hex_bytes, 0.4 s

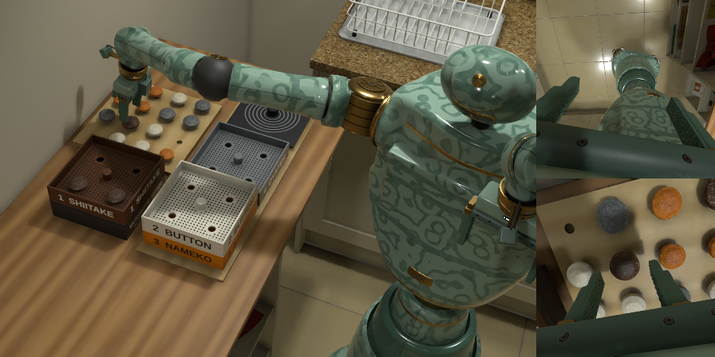R -286 1255 1480, -13 99 5, 36 0 93, 57. L 411 950 790, 0 100 0, -79 0 62, 110. Base. Camera 1327, 3 71 71, 100 -5 0

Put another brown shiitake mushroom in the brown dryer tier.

7D97DD9408008008007A4800800800800800800000800800800
